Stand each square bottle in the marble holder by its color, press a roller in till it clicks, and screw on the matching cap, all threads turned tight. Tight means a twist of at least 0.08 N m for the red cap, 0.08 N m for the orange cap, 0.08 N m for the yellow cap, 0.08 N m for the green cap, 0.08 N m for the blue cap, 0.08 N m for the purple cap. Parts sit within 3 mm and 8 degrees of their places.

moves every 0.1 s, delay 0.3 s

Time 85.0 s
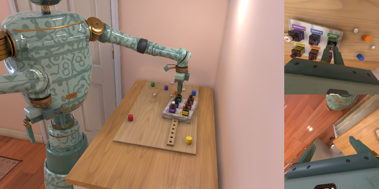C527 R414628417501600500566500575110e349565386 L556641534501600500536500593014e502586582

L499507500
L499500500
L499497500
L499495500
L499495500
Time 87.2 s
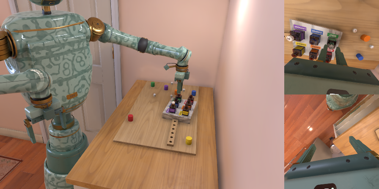C527 R415628416500600500566500575110e349565386 L555638534500600500537500593026e502585583

L489530542
L491537537
L492537529
L494531522
L496520512
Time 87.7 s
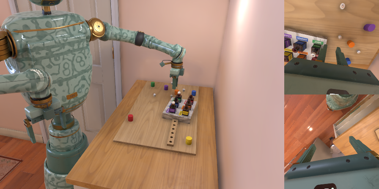C527 R415628417500600500566500575110e349565386 L551643553500600500537500593029e496578598

L498510505
L500504501
L500501500
hold
hold
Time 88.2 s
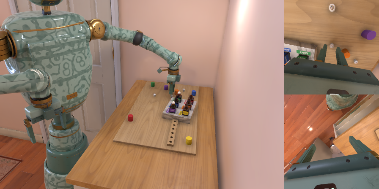C527 R415628417500600500566500575110e349565386 L548655560500600500537500593029e493578602

L500507500
L500513500
L500513500
L500509500
hold
L499501500
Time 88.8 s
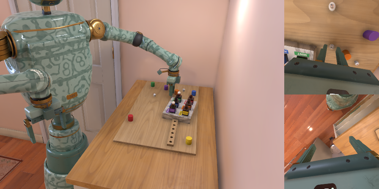C527 R415628417500600500566500575110e349565386 L549658560500600500537500593029e493580601

hold
L500500501500500500471
hold
hold
hold
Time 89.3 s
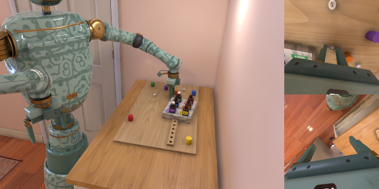C527 R415628417500600500566500575110e349565386 L548660560500600500537500593029e493582600

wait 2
L503481495
L507463489
L513452481
L518451473
L522451467
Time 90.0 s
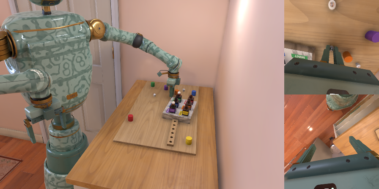C527 R415628417500600500566500575110e349565386 L549658560500600500537500593014e493581600

L524455465
L528472459
L531491454
L528509457
L522519467
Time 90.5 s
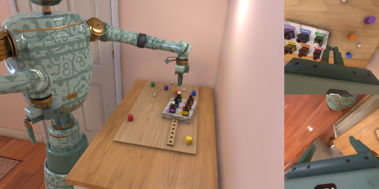C527 R415628417500600500566500575110e349565386 L559633546499600500537501593014e501580589

L512518482
L504513493500500498500
L501507500
hold
hold
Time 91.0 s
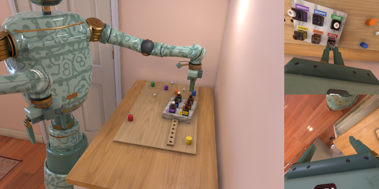C527 R415628416500600500566500575110e349565386 L571636527499600500537501593014e508583562

hold
L499503501
L499506501
L499508501
L499507500
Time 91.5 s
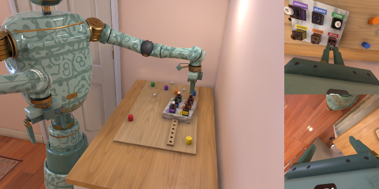C527 R415628416500600500566500575110e349565386 L572637527500600500537500593014e508584562

L499506500
L500505500
hold
hold
hold
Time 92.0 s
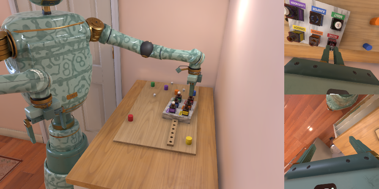C527 R415628417500600500566500575110e349565386 L571641527500600500537500593014e507585562

L500507500
L500511501
L500514501
L500517501
L500518501
L499515501
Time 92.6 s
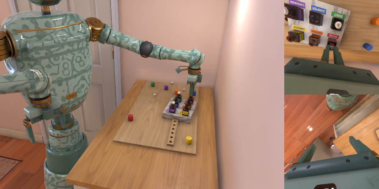C527 R414628417501600500566500575110e349565386 L571641527501600499537500593014e507586561

L499507501
L499500501
L499496501
L499494500
hold
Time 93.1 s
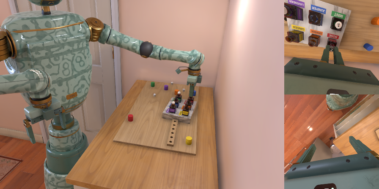C527 R415628417500600500566500575110e349565386 L572642527501600500537500593014e507586561

hold
hold
hold
hold
L500502501
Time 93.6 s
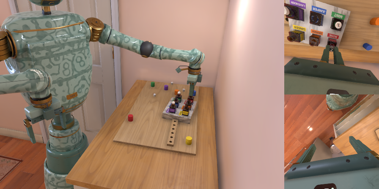C527 R415628416500600500566500575110e349565386 L571641527500600500537500593014e507586562

L500505501500500500512
hold
hold
L499500500
L499499500
L500493500
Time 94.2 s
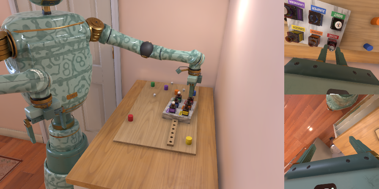C527 R415628417500600500566500575110e349565386 L572642527500600500537500593026e507586561

L500485503
L500477514
L500475529500500500503
L501489547
L501508558
L501521562
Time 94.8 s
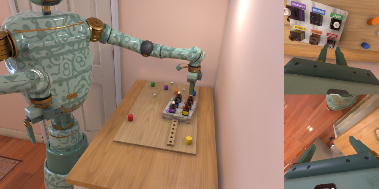C527 R415628416500600500566500575110e349565386 L572635531500600500537500593027e508583568

L500525561
L500527560
L500527559
L501526554
L501523545
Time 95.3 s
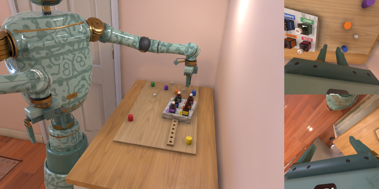C527 R415628417500600500566500575110e349565386 L572641558500600500537500593029e503583582

L500518528
L500512512
hold
L500501500
hold
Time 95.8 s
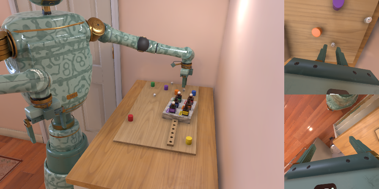C527 R415628417500600500566500575110e349565386 L572654583500600499537501593029e501584586

hold
hold
hold
L500500499
hold
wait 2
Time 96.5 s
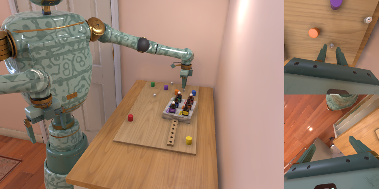C527 R415628417500600500566500575110e349565386 L572655584500600500537500593029e501585586

L500506500
L500513500
L500513500
L500509501
L500504500
hold
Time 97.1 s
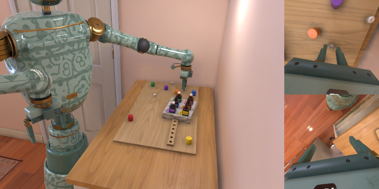C527 R415628417500600500566500575110e349565386 L572658583500600500537500593029e502586583

hold
L500500501500500500471
hold
hold
hold
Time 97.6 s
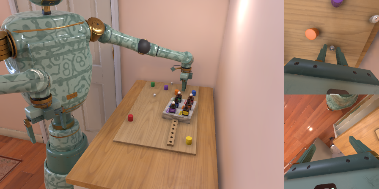C527 R415628417500600500566500575110e349565386 L572660583500600500537500593029e502587581

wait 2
L498481495
L495463488
L490456475
L485459462
L482464452
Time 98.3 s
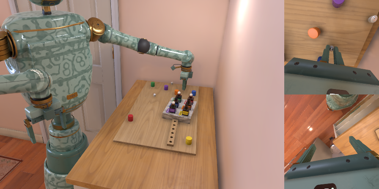C527 R415628417500600500566500575110e349565386 L572653581501600500536499593014e500585587

L481469447
L480471446
L480473445
L480478444
L479484442
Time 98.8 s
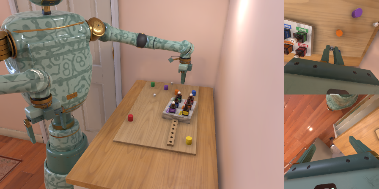C527 R415628417500600500566500575110e349565386 L563635557501600500537499593014e499580592

L479493441
L479502444
L483514455
L488524468
L494522484
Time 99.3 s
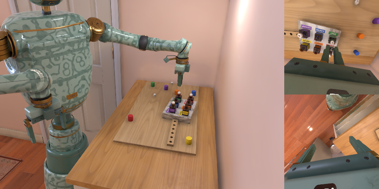C527 R415628417500600500566500575110e349565386 L554629530500600500537500593014e503581584

L498513494
L500504500
L499501501
hold
hold
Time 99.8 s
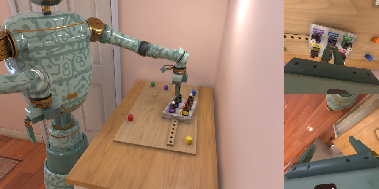C527 R415628417500600500566500575110e349565386 L550637518500600500537500593014e504588574

hold
hold
hold
L500500501
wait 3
L499501501
L498504502
L498506501
L499506500
L500506500
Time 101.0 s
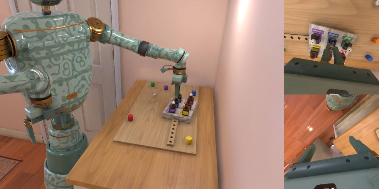C527 R415628416500600500566500575110e349565386 L550638519500600500537500593014e504588575

L500505500
L499503500
hold
hold
hold
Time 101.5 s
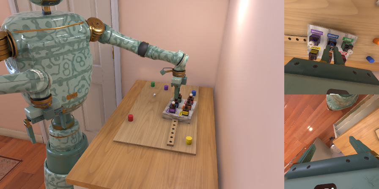C527 R415628417500600500566500575110e349565386 L549641519500600500537500593014e503589575

L500506501
L500510501
L500514501
L500517501
L500517500
L499515500
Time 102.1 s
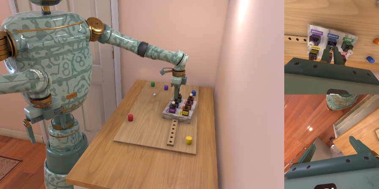C527 R414628417501600500566500575110e349565386 L549641519501600499536501593014e503589575

L499506500
L499499501
L499495500
L499493500
hold
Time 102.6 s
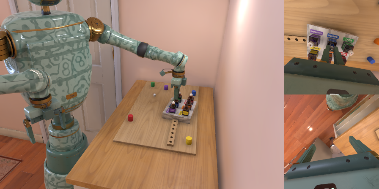C527 R415628417501600500566500575110e349565386 L549642519501600500536500593014e503590575

hold
hold
L500502501
L500505501500500500512
hold
